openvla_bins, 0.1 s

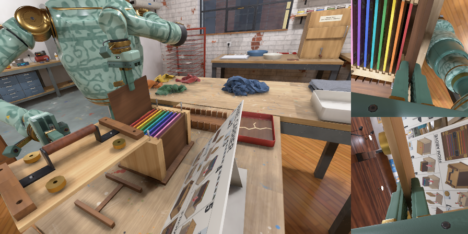R -268 68 404, 81 22 -55, 7 89 46, 8. L -164 -109 600, 9 87 49, -88 -15 44, 5. Base. Camera 457, -7 -89 -46

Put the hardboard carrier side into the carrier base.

128 128 128 128 128 128 0 129 129 130 126 128 129 1 128 128 128
